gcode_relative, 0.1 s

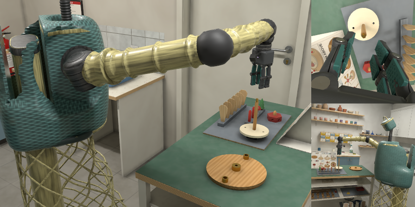R 809 -302 1145, 0 0 -100, -10 99 0, 40. Base. Camera -107 -1533 1667, 31 87 -39, 94 -34 -2

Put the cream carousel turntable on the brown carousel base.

G91 G1 X-1.4 Y0.0 Z-7.0
